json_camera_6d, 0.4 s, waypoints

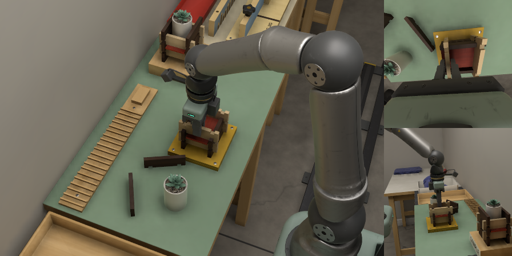R 17 1 1372, -2 65 76, 38 -70 61, 13. Camera 1135, 2 -65 -76
{"arm": {"position": [0.017, 0.001, 1.372], "rotation": [-0.926, -0.300, 0.229, 0.377, -0.697, 0.610], "gripper": 0.013}}

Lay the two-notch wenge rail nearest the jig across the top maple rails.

{"arm": {"position": [0.017, -0.004, 1.367], "rotation": [-0.925, -0.303, 0.229, 0.379, -0.696, 0.610], "gripper": 0.024}}
